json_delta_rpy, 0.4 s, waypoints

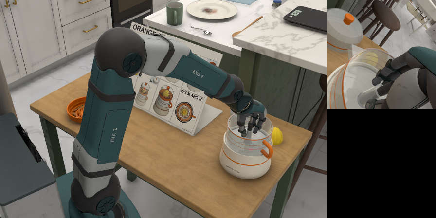R 571 1 131, 2 -2 -100, 100 0 2, 23, tips 15 27 124, 24 65 125, 7 66 125. Base. Camera -156 -589 879, 46 66 -59, 82 -58 -1

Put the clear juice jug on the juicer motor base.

{"arm": {"position": {"x": 0.0, "y": 0.1, "z": 0.9}, "rotation": {"roll": -0.1, "pitch": 0.0, "yaw": -0.1}, "grip": 0.36, "thumb": {"thumb_x": 0.0, "thumb_y": -5.0, "thumb_z": 0.0}, "index": {"index_x": -0.7, "index_y": 7.6, "index_z": 0.2}, "middle": {"middle_x": -0.2, "middle_y": 5.8, "middle_z": 0.0}}, "base": {"forward": 0.1, "left": 0.0, "turn_left": 0.0}}
